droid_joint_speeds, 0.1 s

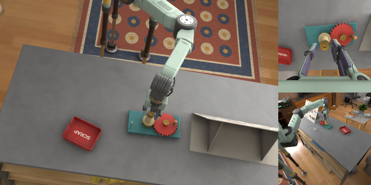R joints -60 101 83 71 82 101 163, 785 245 130, 0 0 -100, -8 100 0, 44. Torso joints 618. Base. Camera 1463 173 1461, -50 0 -87, -23 96 13

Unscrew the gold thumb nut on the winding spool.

[0.01, -0.01, 0.01, -0.02, 0.01, 0.00, 0.02, 0.63, -0.001, 0.000, 0.000, 0.00]
